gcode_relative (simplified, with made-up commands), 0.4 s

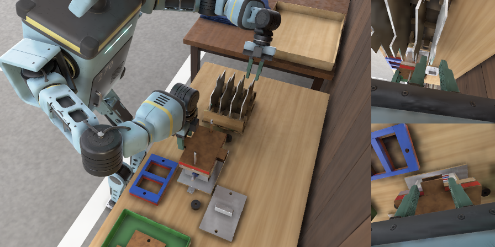R 435 -117 128, -1 -1 -100, 2 100 -1, 56. L 577 208 199, 0 -53 -85, 100 -1 0, 24. Base. Camera 714 -720 1005, -27 59 -77, 92 39 -2

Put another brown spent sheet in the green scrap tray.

T1 G91 G1 X-0.1 Y-0.1 Z-0.3 A0.0 B0.0 C0.0 S37.7
